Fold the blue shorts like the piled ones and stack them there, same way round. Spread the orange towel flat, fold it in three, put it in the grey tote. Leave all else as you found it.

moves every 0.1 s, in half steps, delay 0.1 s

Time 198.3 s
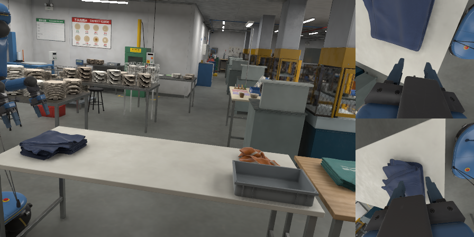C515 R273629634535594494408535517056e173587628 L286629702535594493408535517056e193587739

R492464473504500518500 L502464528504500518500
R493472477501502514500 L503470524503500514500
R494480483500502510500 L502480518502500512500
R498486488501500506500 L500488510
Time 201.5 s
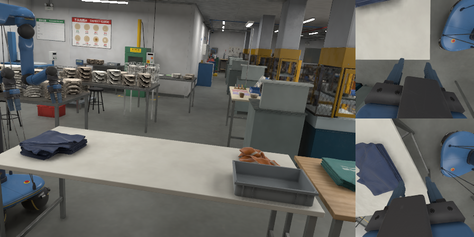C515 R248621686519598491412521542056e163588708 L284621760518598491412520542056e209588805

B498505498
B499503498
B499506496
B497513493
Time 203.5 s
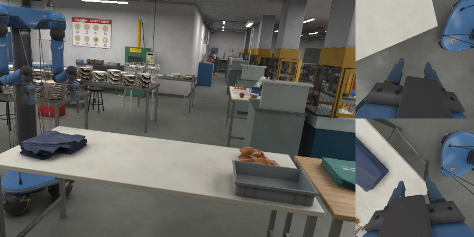C515 R249621736516598486428521566056e174588780 L305621796515598486428520566056e245588861

B492540477
B492536480
B494531482
B495525485
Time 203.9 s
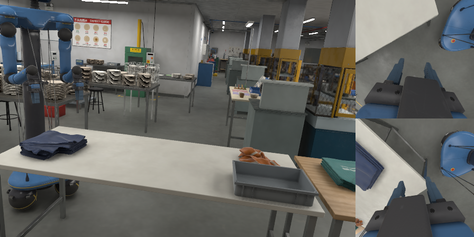C515 R252621747515598485433521571056e180588797 L311621804514598485432520571056e257588872

B496520488
B496515491
B497509494
B499504498
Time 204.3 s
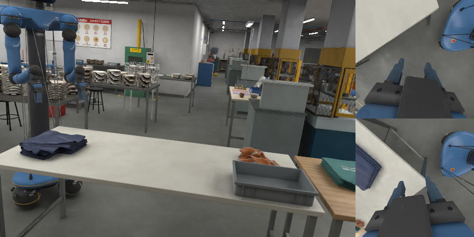C515 R253621752514598485435521573056e183588806 L315621807513598485435520573056e263588878

B501505498
B504511494
B507519488
B510527483
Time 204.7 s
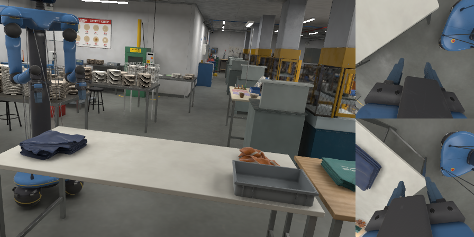C515 R254621753514598485436521574056e185588808 L316621806514598485436521574056e266588879

B512535479
B514541476
B516546472
B519551468
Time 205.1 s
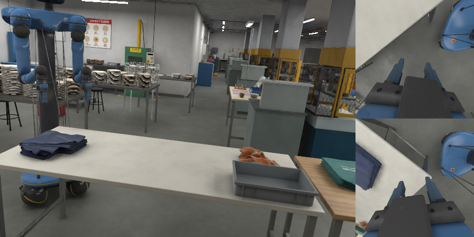C515 R263621756513598484442521578056e197588815 L329621806512598484441520578056e282588881

B521555466
B522559464
B523561462
B524564460
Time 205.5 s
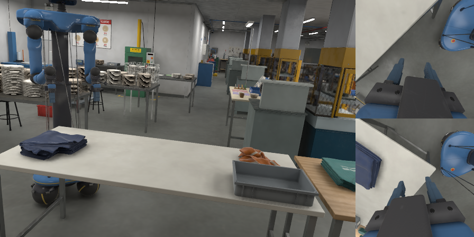C515 R277621760511598482450521584056e217588825 L348621802510598482450520584056e308588882

B524565460
B524565460
B524563460
B523561462
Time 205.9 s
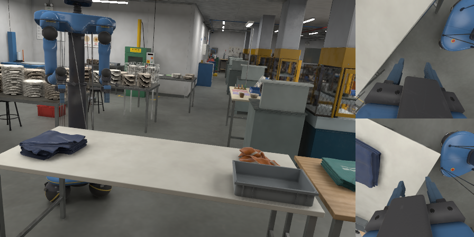C515 R294621762509598481461521590056e242588835 L370621795508598481461520590056e340588880

B521559464
B520556465
B519551468
B517546472
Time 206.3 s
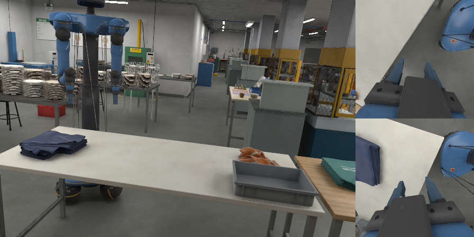C515 R311621762506598480473521594056e270588841 L389621786505598480472520594056e374588872

B514540476
B512533479
B509526483
B506519488
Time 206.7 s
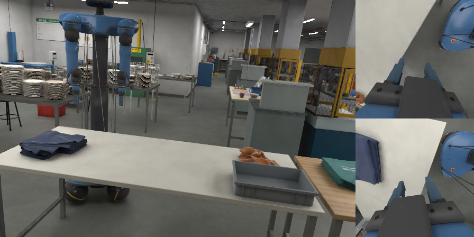C515 R319621761505598480478521595056e282588843 L399621780504598480478520595056e387588868

B504512493
hold
B501504499
B502509498
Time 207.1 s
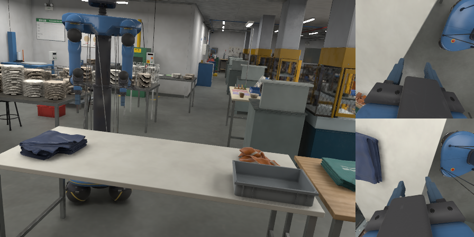C515 R321621761504598480480521596056e287588843 L402621778504598480480520596056e393588866

B504516496
B506522495
B507529494
B509534492
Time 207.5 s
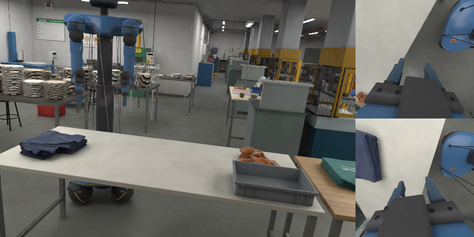C515 R326621761505598480481521596056e293588843 L407621777504598480481520596056e399588865

B511539491
B512543490
B513548489
B514552487
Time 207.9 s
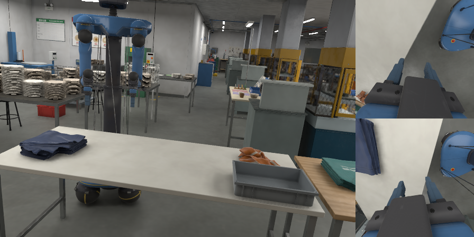C515 R342621760504598479484521596056e310588843 L423621773503598480484520597056e416588862

B515556486
B516559486
B517562486
B518565485
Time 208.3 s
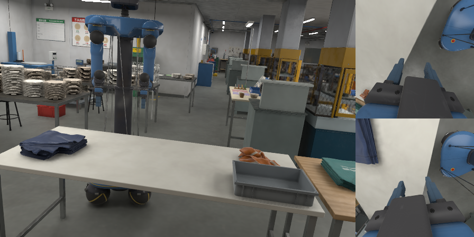C515 R367621757503598479489521597056e341588842 L449621767502598480488520597056e448588855

B519567484
B519568484
B519568484
B519569484
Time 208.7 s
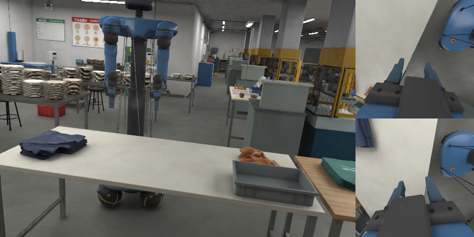C515 R389621753502598479493521598056e363588839 L471621759501598480492520598056e470588848

B519569484
B518568484
B518566484
B518564485
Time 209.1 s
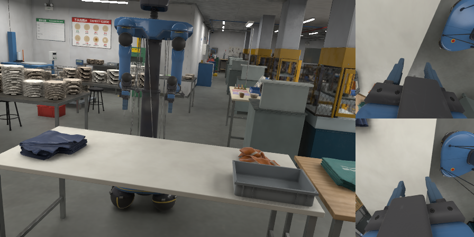C515 R415621748501598479498521598056e393588835 L497621750500598480497520598056e501588839

B517562485
B516559486
B515555487
B514551488
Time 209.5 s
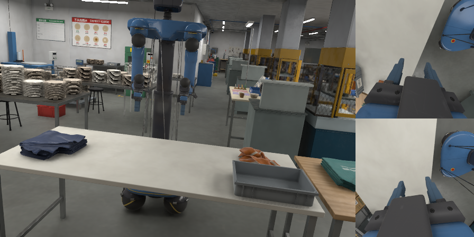C515 R437621742500598479502521598056e420588830 L519621740499598480502520598056e528588829

B513547489
B511543490
B510538491
B509532492
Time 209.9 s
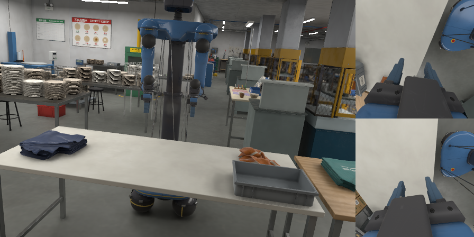C515 R455621736499598479506521598056e444588824 L537621732498598480505520598056e552588819

B507526494
B505520495
B504515497
B502509498
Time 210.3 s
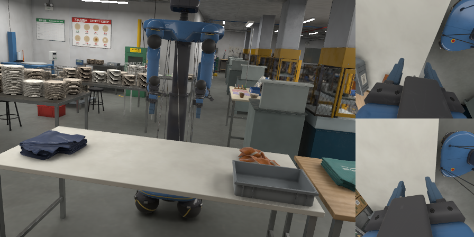C515 R463621734499598479507521598056e452588822 L545621728498598480507520598056e559588815

hold
B501504499
B502511499
B503520499
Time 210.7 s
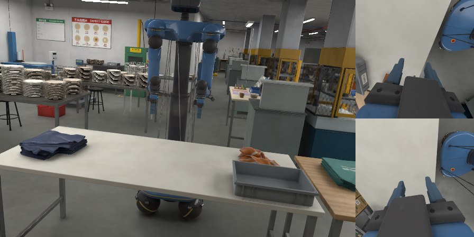C515 R464621734499598479508521597056e455588822 L546621727498598480507520598056e562588814

B504527499
B505534498
B506540498
B507546498
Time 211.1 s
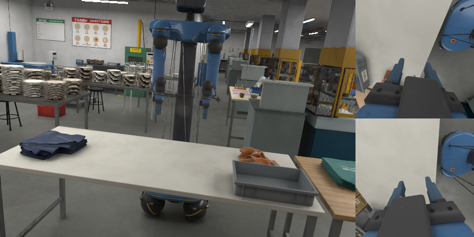C515 R476621731499598479508521597056e465588819 L558621724498598480508520598056e573588811

B508550497
B509553496
B509556496
B509560497
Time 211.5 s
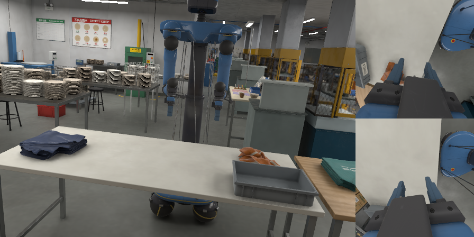C515 R497621725499598479509521597056e487588814 L579621718498598480509520598056e594588805

B509562497
B510563496
B510563496
B510563496
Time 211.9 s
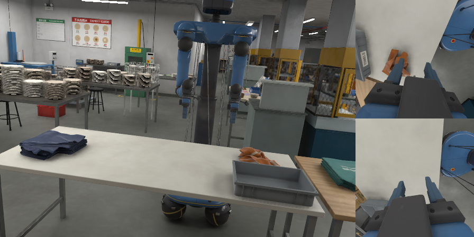C515 R524621718498598479510521597056e513588807 L605621710498598480510520597056e620588797

B509562497
B509559497
B509556497
B508552497
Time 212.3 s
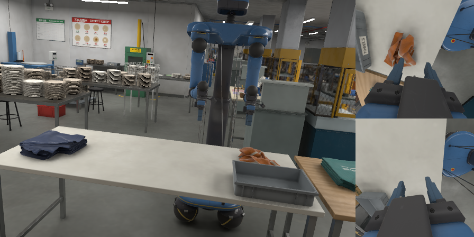C515 R549621711498598479511521597056e540588801 L631621702497598480511520597056e647588789

B507547497
B506542497
B506536498
B505530498
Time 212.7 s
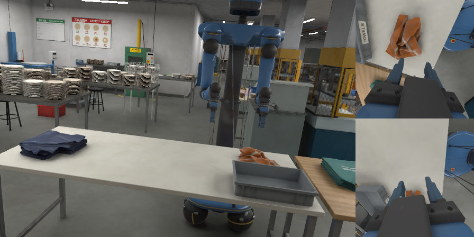C515 R568621706498598479512521597056e561588795 L650621696497598480511520597056e668588783

B504523499
B502516499
B501510499
hold
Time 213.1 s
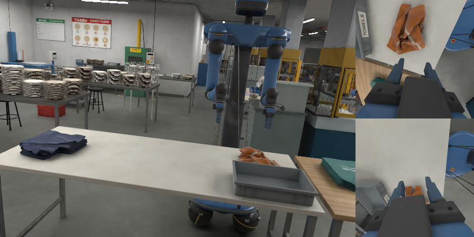C515 R577621703498598479512521597056e571588792 L659621693497598480512520597056e678588779

hold
hold
hold
hold
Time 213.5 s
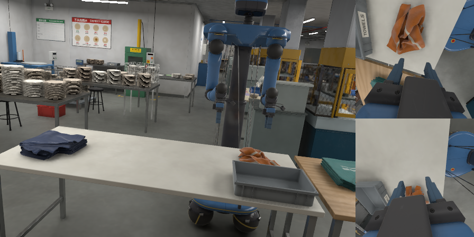C515 R576621704498598479512521597056e572588792 L658621694497598480512520597056e679588779

hold
hold
hold
hold
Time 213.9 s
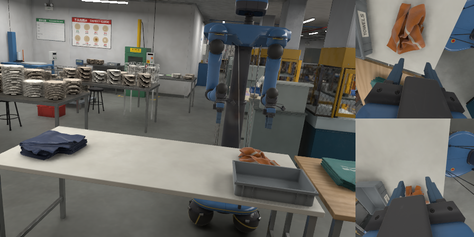C515 R577621703498598479512521597056e572588792 L659621693497598480512520597056e679588779

hold
B504498500
B511495500
B520492500
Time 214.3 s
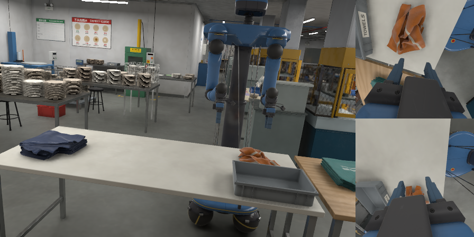C515 R576621703498598479512521597056e572588791 L658621693497598480512521597056e679588778

B526489499
B531487499
B532486499
B529487499
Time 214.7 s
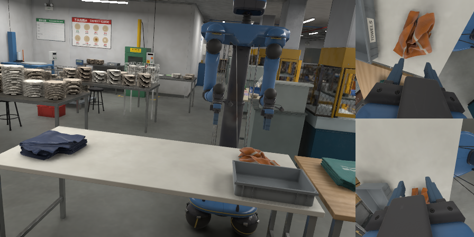C515 R569621691498598479513521597056e566588782 L651621681497598480512520597056e673588769

B523490499
B516494500
B508497500
hold
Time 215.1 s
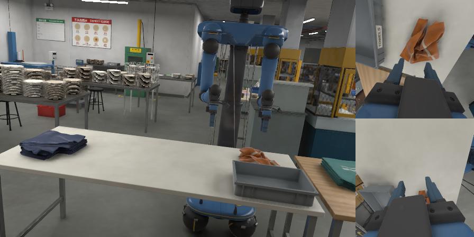C515 R563622682498598480513521597056e559588771 L645621672498598480512520597056e666588758

hold
hold
hold
hold
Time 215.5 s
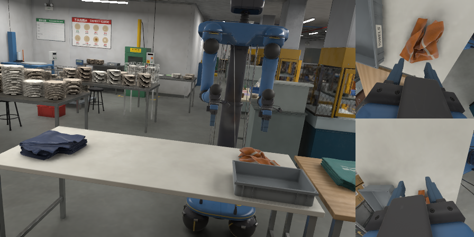C515 R564621683498598479513521597056e559588771 L645621673497598480512521597056e666588758

hold
hold
hold
hold
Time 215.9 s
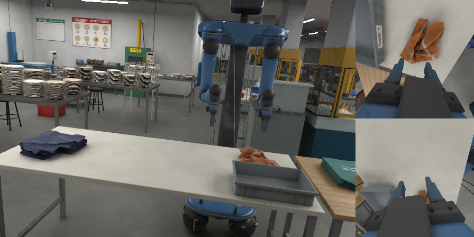C515 R563621683498598479513521597056e559588771 L645621672497598480512520597056e666588758

R502500502500498500488 L502500500500500500488
R506502499500496500500 L502502498
R510506497500492502500 L501506496502502500500
R513508494502488502500 L503508491502504500500
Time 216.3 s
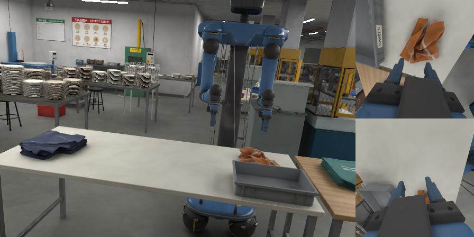C515 R565622683498598479511521597056e559588771 L645621672497598480513520597056e666588758

R519510493502482502500 L506510489502504500500
R525512492502478502500 L508512489502506500500
R531516491502474502500 L510516488502506498500
R535518491502470502500 L510518484504506497500
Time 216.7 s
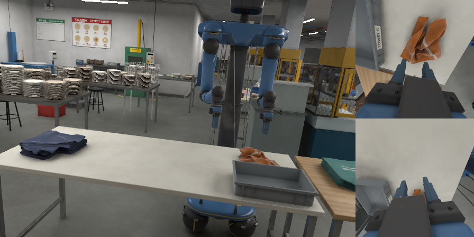C515 R570625681500598481493519598044e560588769 L647625669497598482517518597044e665588755

R539520488505466503500 L511520482504508499500
R540520486505464503500 L511520480504510499500
R543522488505464503500 L511522480504508497500
R541522488502464502500 L511522480504508497500
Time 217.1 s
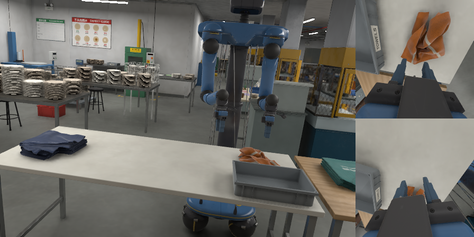C515 R578629678501599484470516594044e561587765 L649629665497599485523515596044e665587752

R541520488502464502500 L511522482504508499500
R541520490505464503500 L511520482504508499500
R541522488505464503500 L513520480504510497500
R541522488503464504500 L513522480504510497500
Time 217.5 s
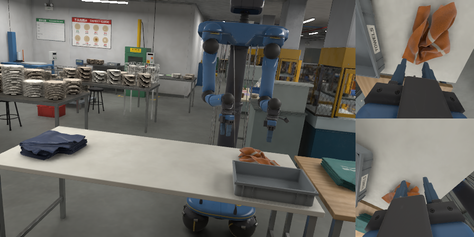C515 R587634676503599488445512582044e563587760 L652634661497599489529512595044e664587747

R541520488502464502500 L513522480504508499500
R541520488504464501500 L511522480504508499500
R541522488505464503500 L511520480504508497500
R541522488503464504500 L511520482504508497500
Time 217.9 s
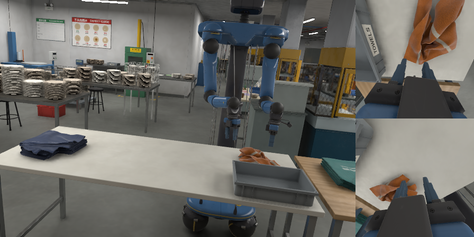C515 R596639673504600491424508564044e566585754 L654639656498600492536508593044e664586741

R539520488503464504500 L513520480504508499500
R539520488505464503500 L513522482504508499500
R541520488504464501500 L513522480504508497500
R541520488504464501500 L511522480504510497500
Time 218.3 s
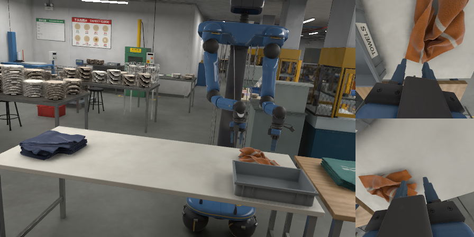C515 R605644670502600495409504540044e570583747 L657644652498600496542505591044e664585735

R537520488503466504500 L511518482502508500500
R535518491503468504500 L512518484502506500500
R531516491502472502500 L510516484504506497500
R525512492502476502500 L506512489504506497500
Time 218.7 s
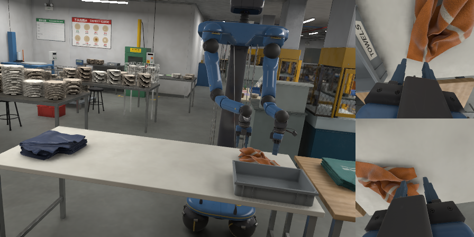C515 R613648668501600498401501516044e576580740 L660648648499600498547502588044e664583730

R519510495502482502500 L505510491502506500500
R516508496502486500500 L505508491
R512504496500490500500 L503504493500502500500
R506502499500494500500 L502502498
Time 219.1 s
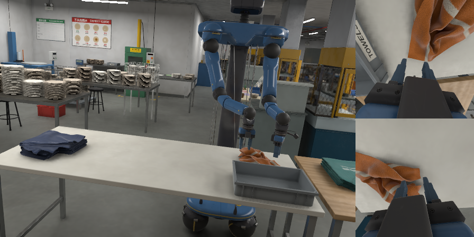C515 R618651666500600500400500502044e579577736 L661651646500600500550500587044e664582725

R502502500
hold
R500498500
hold
hold
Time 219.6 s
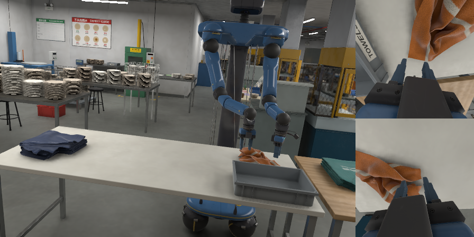C515 R618651666500600500400500501044e580577735 L661651646500600500550500586044e665582725

hold
R500500500500496500496
R498500502500492500500
R496500503500488502500 L500500502
R494500503498480502500
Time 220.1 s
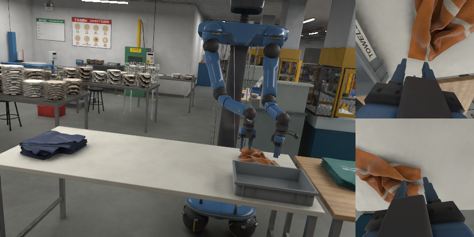C515 R618651666500600500400500496044e580577735 L661651646500600500550500586044e664582725

R495498505498472500500 L502500502
R493500505500468500500 L503500504
R493502505500466502500 L503500504
R493502505498464502500 L503502504500502500500
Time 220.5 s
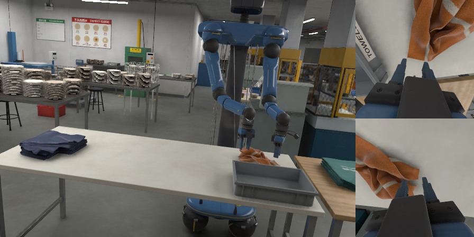C515 R616651667499600499404499472040e579578737 L662651646500600500550500586044e665582726

R495500505498462502500
R495500505498462502500 L502502502
R495502505498462502500 L502502502
R495504505498462500500 L501504504
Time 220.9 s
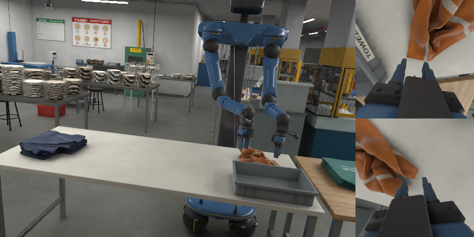C515 R615651668498600498415497448040e578579738 L662652647500600500551500586044e665582726

R497504505500464500500 L500504502
R496502503500464502500 L502504502
R496502503498464502500 L502504502
R497504505498464502500 L502504502
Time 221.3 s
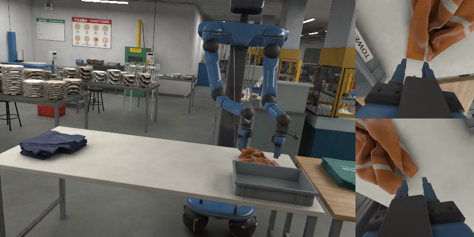C515 R614652669498600496433496426040e577579740 L663653647500600500551500586044e665582726

R497504505498462502500 L500504502
R498504502498462500500 L500506502
R498506502500464500500 L500506500500502500500
R498506502500464502500 L500506500
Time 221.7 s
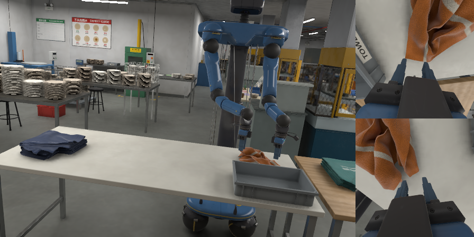C515 R614653670498600495457494410040e576580741 L663654648500600500551500586044e665582727

R498506502498462502500 L500506500
R500506502498464502500 L500508502
R500506502498470500500 L500508502
R500506502498474500500 L500508500
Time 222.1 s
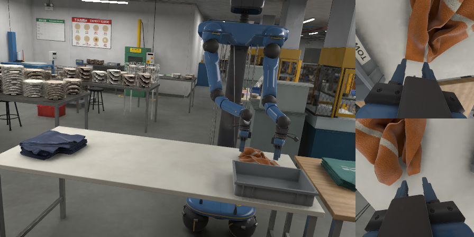C515 R614655670498600494483493402040e576581742 L663656648500600500552500585044e665582726

R500512502 L500512500
R501518504500496500500 L500516500
R502524502 L500522500
R502528502 L500526500
